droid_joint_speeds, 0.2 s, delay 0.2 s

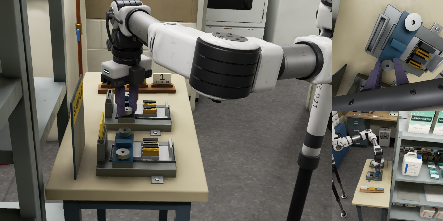R joints -24 98 89 113 82 87 -21, 618 -249 56, 0 0 -100, -93 -37 0, 25. Torso joints 621. Base. Camera 892 637 511, -35 -83 -44, -93 37 5

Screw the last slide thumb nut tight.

[0.00, -0.07, -0.05, 0.01, 0.06, 0.07, 2.15, 0.84, 0.000, 0.000, 0.000, 0.00]
